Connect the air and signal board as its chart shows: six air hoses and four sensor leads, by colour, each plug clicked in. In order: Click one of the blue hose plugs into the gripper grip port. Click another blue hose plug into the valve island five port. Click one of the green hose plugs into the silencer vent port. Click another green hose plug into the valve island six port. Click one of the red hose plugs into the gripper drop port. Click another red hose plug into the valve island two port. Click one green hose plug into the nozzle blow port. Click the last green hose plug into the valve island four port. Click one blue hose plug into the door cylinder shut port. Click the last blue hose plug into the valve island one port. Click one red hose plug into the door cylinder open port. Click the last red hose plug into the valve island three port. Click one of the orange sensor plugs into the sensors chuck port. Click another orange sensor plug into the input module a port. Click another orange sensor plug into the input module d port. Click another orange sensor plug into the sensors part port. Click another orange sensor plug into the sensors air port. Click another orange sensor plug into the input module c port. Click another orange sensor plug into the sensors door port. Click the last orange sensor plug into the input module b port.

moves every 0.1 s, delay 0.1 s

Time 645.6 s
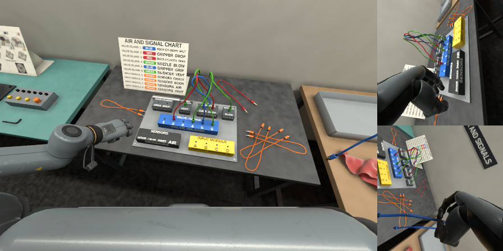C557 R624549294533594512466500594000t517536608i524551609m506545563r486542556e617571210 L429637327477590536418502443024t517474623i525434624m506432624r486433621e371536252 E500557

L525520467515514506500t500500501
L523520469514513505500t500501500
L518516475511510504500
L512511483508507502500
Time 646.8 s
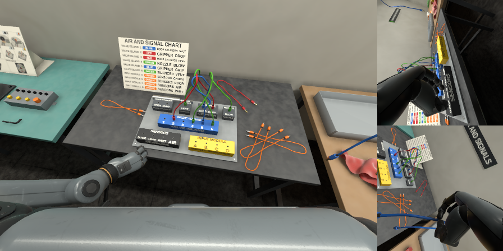C557 R624549294533594512466500594000t517536608i524551609m506545563r486542556e617571210 L443648310481573566406505467024t517473623i525433624m506433624r486433621e370550254 E500557

hold
hold
hold
hold
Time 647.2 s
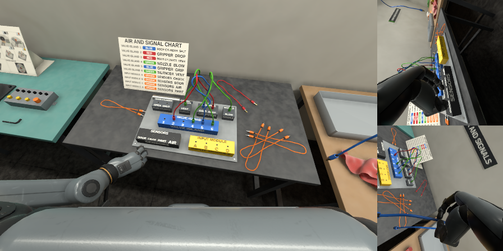C557 R624549294533594512466500594000t517536608i524551609m506545563r486542556e617571210 L443648310481573565406505467024t517473623i525433624m506433624r486433621e370550254 E500557

hold
hold
hold
hold
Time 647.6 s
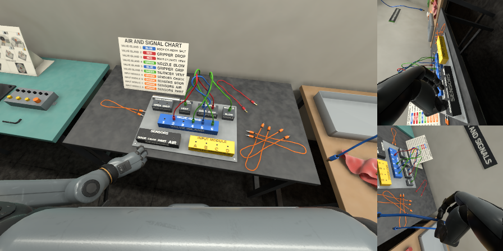C557 R624549294533594512466500594000t517536608i524551609m506545563r486542556e617571210 L443648310481573565406505467024t517473623i525433624m506433624r486433621e370550254 E500557

Re501505506
Re502511515
Re502515520
Re502515523
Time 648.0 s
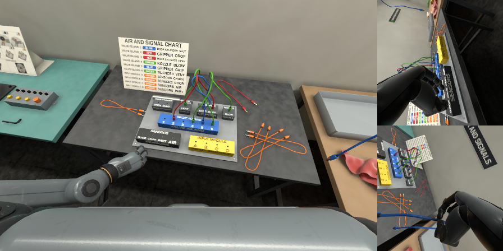C557 R624549294533594512466500594000t517536608i524551609m506545563r486542556e618573213 L443648310481573565406505467024t517473623i525433624m506433624r486433621e370550254 E500557

Re501514523
R499501505500499500500e501509519
R497503514501497500500
R497504521501495501500
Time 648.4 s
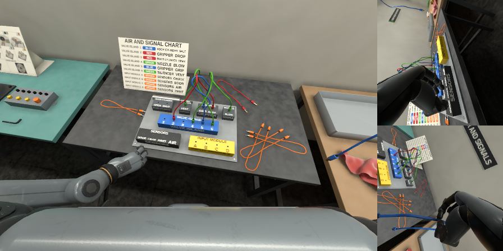C557 R623549296533594513465499594000t517536608i524551609m506545563r486542556e618579222 L443648310481573565406505467024t517473623i525433624m506433624r486433621e370550254 E500557

R497505524501495501500
R497505524502495500500
R497505523502495500500
R496506529502493501500
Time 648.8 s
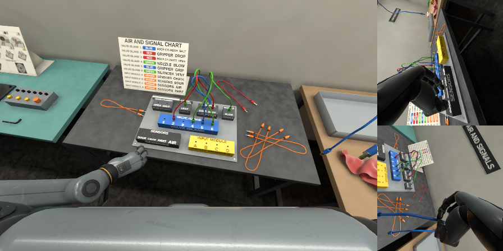C557 R622552306531594517458498591000t517536608i524551609m506545563r486542556e619578225 L443648309481573565406505467024t517473623i525433624m506433624r486433621e370550254 E500557

R494508538503491501500
R493510545504490502500
R492510547504490502500
R490510546504490502500
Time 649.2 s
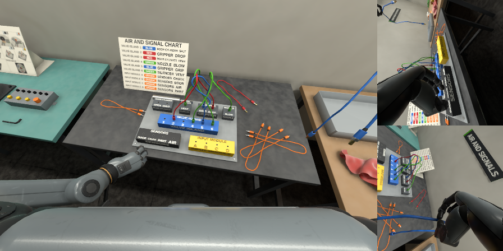C557 R620556324525594524446493584000t517536608i524551609m506545563r486542556e621575230 L443648310481573566406505467024t517473623i525433624m506433624r486433621e370550254 E500557

R486509543505491502500
R482508540505492503500
R479507538505492503500
R476506536505493503500
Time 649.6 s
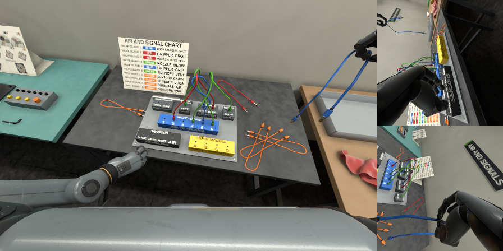C557 R613560343518593532436487576000t517536608i524551609m506545563r486542556e623570239 L443648310481573565406505467024t517473623i525433624m506433624r486433621e370550254 E500557

R474506534505494503500e501492517
R471505528504495503500e501492514
R466503521504497503500e500495512
R461501514504499503500e500496508
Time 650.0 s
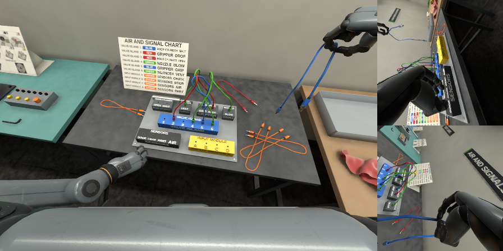C557 R601562356512592538431480570000t517536608i524551609m506545563r486542556e624566246 L443648309481573565406505467024t517473623i525433624m506433624r486433621e370550254 E500557

R457500510503500503500e500496508
R456499505503502502500
R456499501502503501500
R455498496501505501500
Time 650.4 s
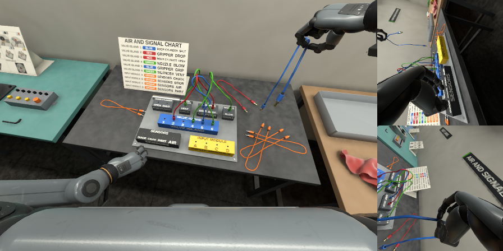C557 R583563361510591541433476570000t517536608i524551609m506545563r486542556e624563250 L443648310481573565406505467024t517473623i525433624m506433624r486433621e370550254 E500557

R455496490500508500500
R455495484499509500500
R454494481499510499500
R461495483499509499500
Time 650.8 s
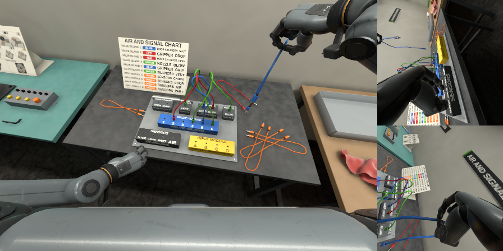C557 R564561356515591538442477578000t517536608i524551609m506545563r486542556e625556254 L443648310481573565406505467024t517473623i525433624m506433624r486433621e370550254 E500557

R475496489499506500500
R485498493499504501500
R489499494499503500500
R489498494499503500500e496503514
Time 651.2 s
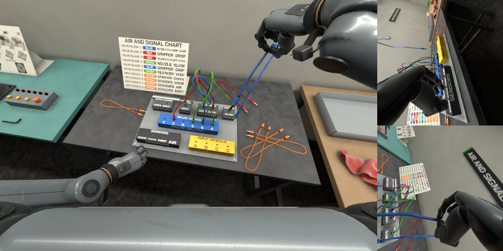C557 R553560351520591535449479583000t517536608i524551609m506545563r486542556e624549260 L443648309481573565406505467024t517473623i525433624m506433624r486433621e370550254 E500557

R487498494499503500500e491522526
R486498495499503500500e480554541
R483498494498505499500e463570554
R477499492497507499500e453554555
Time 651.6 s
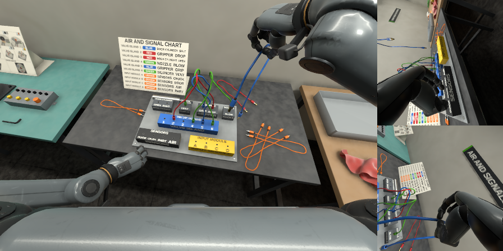C557 R548559349522592533453480586000t517536608i524551609m506545563r486542556e620560271 L443648310481573566406505467024t517473623i525433624m506433624r486433621e370549254 E500557

R471498489497508498500e462520545
R466496487497508498500e474487537
R460496486497509498500e481463535
R456497487496510499500e476451536
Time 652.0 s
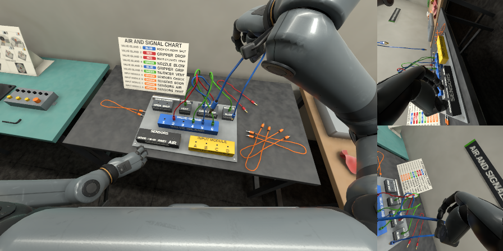C557 R534558344527593526463485592000t517536608i524551609m506545563r486542556e604571291 L443648309481573565406505467024t517473623i525433624m506433624r486433621e370550254 E500557

R454498489495510499500e472449534
R453498492495509499500e468445529 Le499500500
R452499494496509500500e464446523
R451500494496507500500e460454519
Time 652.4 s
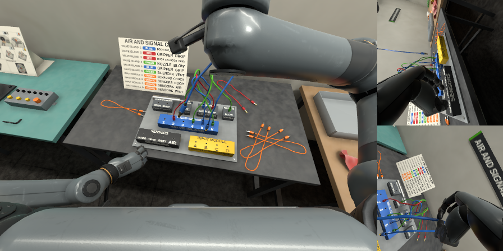C557 R515558339533593515478492597000t517536608i524551609m506545563r486542556e592549305 L443648310481573566406505467024t517473623i525433624m506433624r486433621e370550254 E500557

R451502494496505500500e457463515
R452503494497504501500e456463509
R452505493498504501500e456461503
R453505491498504501500e455460498
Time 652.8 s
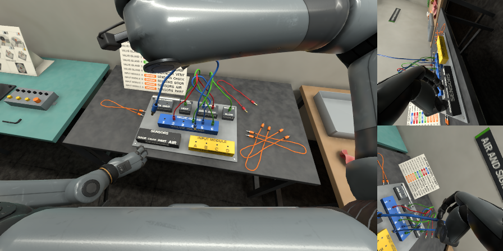C557 R493559337535593508487497599000t517535608i524551609m506545563r486542556e573530313 L443648310481573565406505467024t517473623i525433624m506433624r486433621e370550254 E500557

R453504490498504501500e454462493
R453504489498503501500e453464488
R454506488499503501500e453467484
R456507486499503501500e453471480
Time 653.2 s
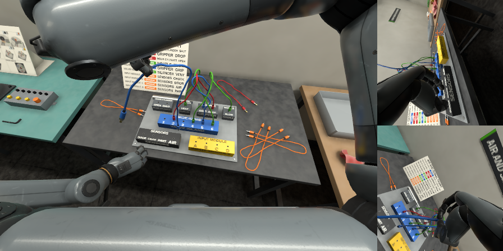C557 R473561333536593503493500600000t517535608i524551609m506545563r486542556e552513310 L443648310481573565406505467024t517473623i525433624m506433624r486433621e370550254 E500557

R460509485e457480480
R465511485500501501500e462494486
R470514486500501501500e468504493
R474516488500501501500
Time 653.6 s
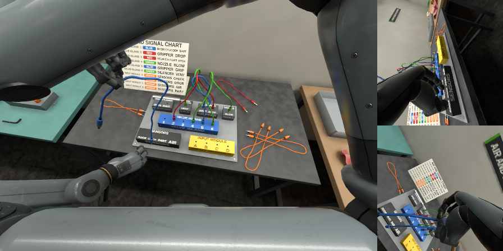C557 R456566327536593501497500600000t517535608i524551609m506545563r486542556e533504303 L443648310481573566406505467024t517473623i525433624m506433624r486433621e370550254 E500557

R478517490500501501500
R480516492500501501500e480519501
R483515495e484525505
R488513500500501501500e489523506
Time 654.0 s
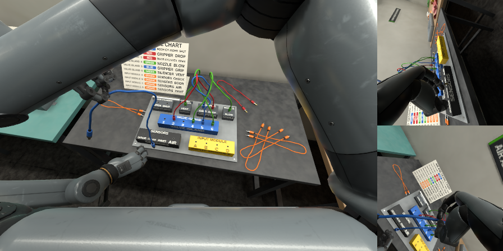C557 R446573323535594500499501600000t517535608i524551609m506545563r486542556e521510301 L443648310481573565406505467024t517473623i525433624m506433624r486433621e370550254 E500557

R494513505e495520507
R498513508e497511504
R501514510e499503501
R502512512e501501501
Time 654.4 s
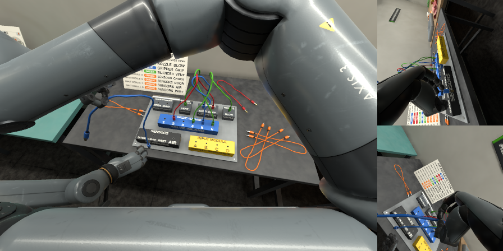C557 R444579325535594500500501600000t517535608i524551609m506545563r486542556e518518303 L443648309481573565406505467024t517473623i525433624m506433624r486433621e370550254 E500557

R503508514e502500501
R503505516e502497500
R503502517
R503500516
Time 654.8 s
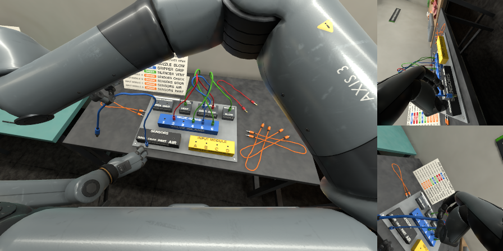C557 R445583332535594500500501600000t517535608i524551609m506545563r486542556e518518304 L443648310481573565406505467024t517473623i525433624m506433624r486433621e370550254 E500557

R503500514
R503500511501500500500
R502500511
R501500510 L502499505
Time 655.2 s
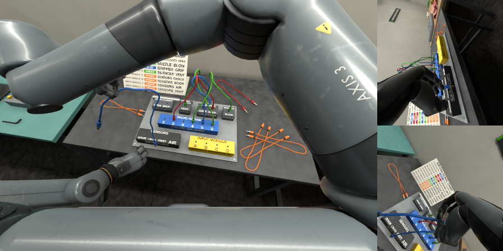C557 R446583337535594500500500600000t517535608i524551609m506545563r486542556e519519305 L443648310481573565406505467024t517473623i525433624m506433624r486433621e370550254 E500557

R501500508 L507497516
R501500505 L511495524
R501500503 L512495525
L510495521
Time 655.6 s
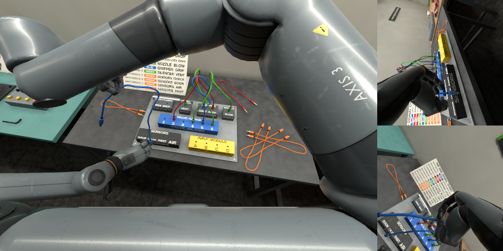C557 R446583340535594500500500600000t517535608i524551609m506545563r486542556e520520305 L446647317481573565406505467024t517473623i525433624m506433624r486433621e371552256 E500557

L508496516
L505498510
hold
L500499501
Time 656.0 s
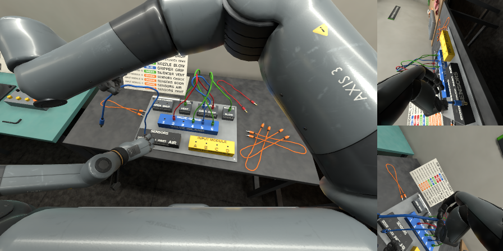C557 R446583341535594500500500600000t517535608i524551609m506545563r486542556e520520305 L449646323481573565406505467024t517473623i525433624m506433624r486433621e372555260 E500557

hold
hold
hold
hold
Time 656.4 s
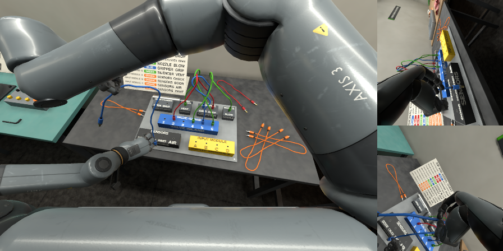C557 R446583340535594500500500600000t517535608i524551609m506545563r486542556e520520305 L449645323481573565406505467024t517473623i525433624m506433624r486433621e372555260 E500557

hold
hold
hold
hold
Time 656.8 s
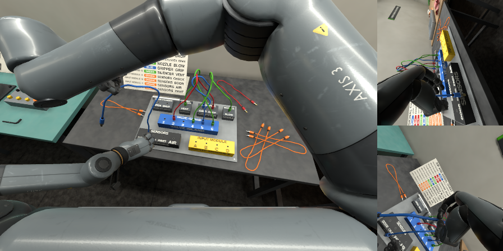C557 R446583341535594500500500600000t517535608i524551609m506545563r486542556e520520305 L449645323481573565406505467024t517473623i525433624m506433624r486433621e372555260 E500557

hold
hold
hold
hold
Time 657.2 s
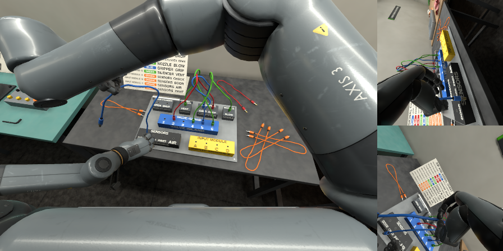C557 R446583341535594500500500600000t517535608i524551609m506545563r486542556e520520305 L449645323481573565406505467024t517473623i525433624m506433624r486433621e372555260 E500557

hold
hold
hold
hold
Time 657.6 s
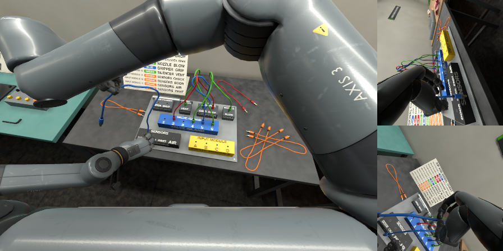C557 R446583340535594500500500600000t517535608i524551609m506545563r486542556e520520305 L449645323481573565406505467024t517473623i525433624m506433624r486433621e372555260 E500557

hold
hold
hold
hold
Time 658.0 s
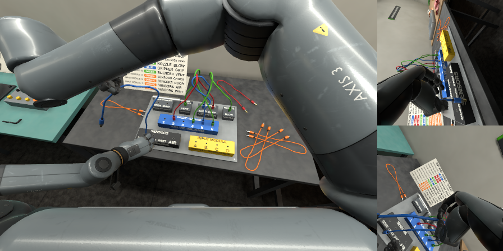C557 R446583340535594500500500600000t517535608i524551609m506545563r486542556e520520305 L449645323481573565406505467024t517473623i525433624m506433624r486433621e372555260 E500557

hold
hold
hold
hold
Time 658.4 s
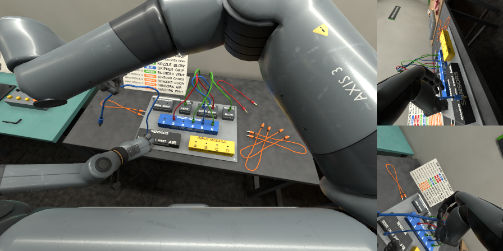C557 R446583340535594500500500600000t517535608i524551609m506545563r486542556e520520305 L449645323481573565406505467024t517473623i525433624m506433624r486433621e372555260 E500557

hold
hold
hold
hold
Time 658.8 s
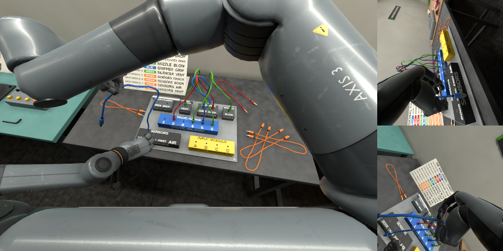C557 R446583340535594500500500600000t517535608i524551609m506545563r486542556e520520305 L449645323481573565406505467024t517473623i525433624m506433624r486433621e372555260 E500557

hold
hold
hold
hold
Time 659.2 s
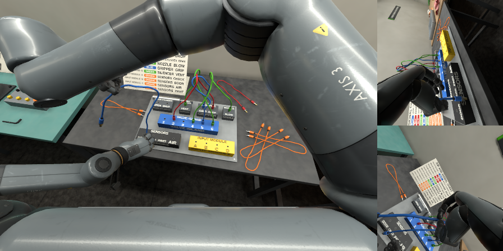C557 R446583340535594500500500600000t517535608i524551609m506545563r486542556e520520305 L449645323481573565406505467024t517473623i525433624m506433624r486433621e372555260 E500557

hold
hold
hold
hold
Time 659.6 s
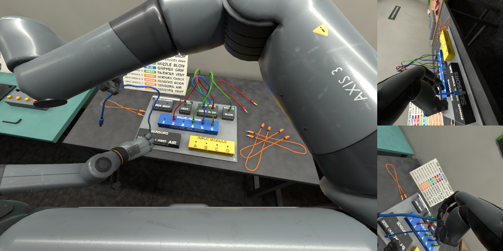C557 R446583340535594500500500600000t517535608i524551609m506545563r486542556e520520305 L449645323481573565406505467024t517473623i525433624m506433624r486433621e372555260 E500557

hold
hold
hold
hold
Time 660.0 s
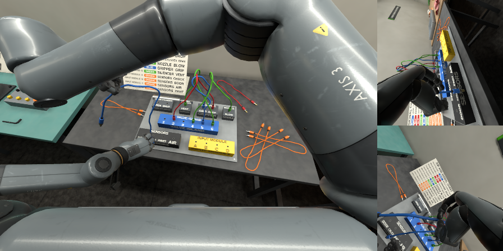C557 R446583340535594500500500600000t517535608i524551609m506545563r486542556e520520305 L449645323481573565406505467024t517473623i525433624m506433624r486433621e372555260 E500557

hold
hold
hold
hold
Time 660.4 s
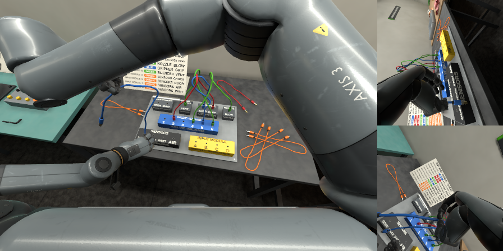C557 R446583340535594500500500600000t517535608i524551609m506545563r486542556e520520305 L449645323481573565406505467024t517473623i525433624m506433624r486433621e372555260 E500557

hold
hold
hold
hold
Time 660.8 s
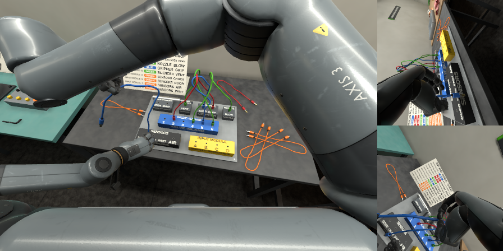C557 R446583340535594500500500600000t517535608i524551609m506545563r486542556e520520305 L449645323481573565406505467024t517473623i525433624m506433624r486433621e372555260 E500557

hold
hold
hold
hold
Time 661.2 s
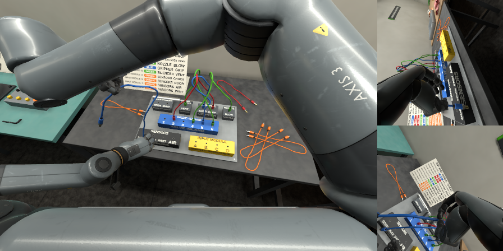C557 R446583340535594500500500600000t517535608i524551609m506545563r486542556e520520305 L449645323481573565406505467024t517473623i525433624m506433624r486433621e372555260 E500557

hold
hold
hold
hold
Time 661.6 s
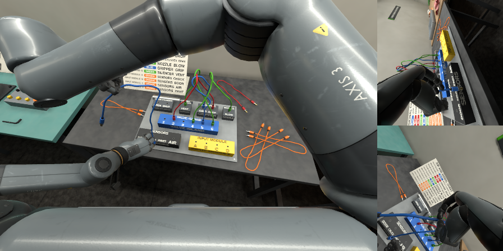C557 R446583340535594500500500600000t517535608i524551609m506545563r486542556e520520305 L449645323481573565406505467024t517473623i525433624m506433624r486433621e372555260 E500557

hold
hold
hold
hold
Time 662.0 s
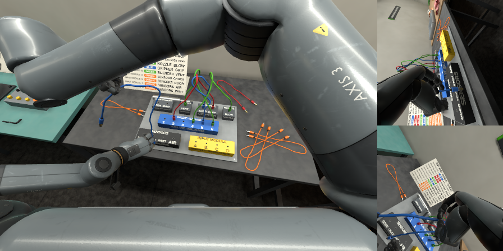C557 R446583340535594500500500600000t517535608i524551609m506545563r486542556e520520305 L449645323481573565406505467024t517473623i525433624m506433624r486433621e372555260 E500557

hold
hold
hold
hold
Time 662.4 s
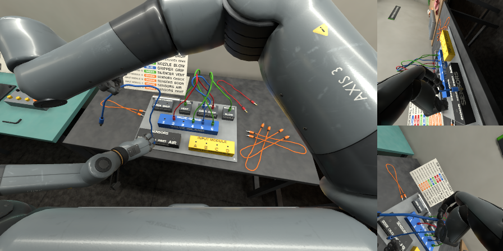C557 R446583340535594500500500600000t517535608i524551609m506545563r486542556e520520305 L449645323481573565406505467024t517473623i525433624m506433624r486433621e372555260 E500557

hold
hold
hold
L507507505498500503500e504508513
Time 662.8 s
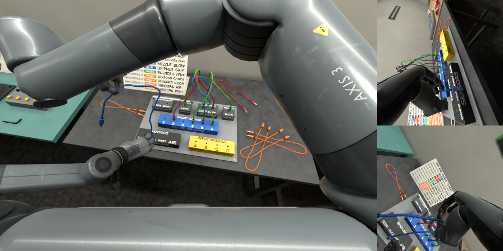C557 R446583340535594500500500600000t517535608i524551609m506545563r486542556e520520305 L449645323481573565406505467024t517473623i525433624m506433624r486433621e372555260 E500557

L514515510496501505500
L517518512495501506500
R502500501 L515518511494500506500
L513514508495500506500
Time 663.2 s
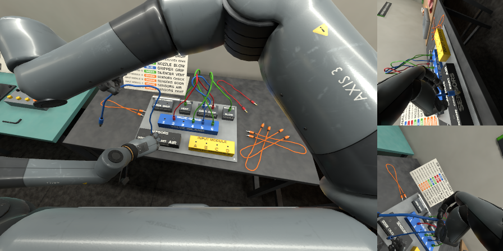C557 R446583340535594500500500600000t517535608i524551609m506545563r486542556e520520305 L454652327476576561406496467024t517473623i525433624m506433624r486433621e374561267 E500557

R500499499 L509510505497500504500
L505505502
hold
L500500500500500500500
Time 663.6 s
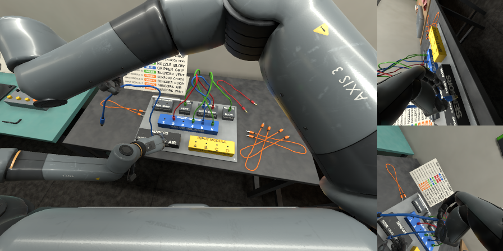C557 R446583340535594500500500600000t517535608i524551609m506545563r486542556e520520305 L457656329472577558406490468024t517473623i525433624m506433624r486433621e378565274 E500557

R500500500
hold
hold
hold
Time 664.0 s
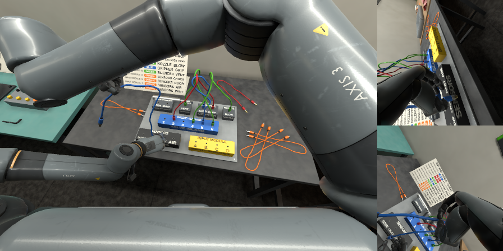C557 R446583340535594500500500600000t517535608i524551609m506545563r486542556e520520305 L457656329472577558406490468024t517473623i525433624m506433624r486433621e378565274 E500557

hold
hold
hold
hold
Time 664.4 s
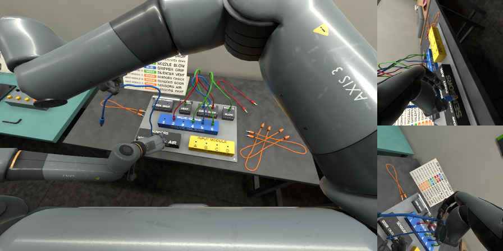C557 R446583340535594500500500600000t517535608i524551609m506545563r486542556e520520305 L457656329472577558406490468024t517473623i525433624m506433624r486433621e378565274 E500557

hold
hold
L499503503498500499500
L497507506497500497500
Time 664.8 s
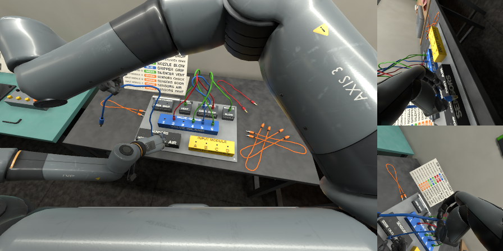C557 R446583340535594500500500600000t517535608i524551609m506545563r486542556e520520305 L457656329473577557406491468024t517473623i525433624m506433624r486433621e378565274 E500557

L496508508496500496500
L496508507496500496500
L496507506497499496500
L497505504498499497500
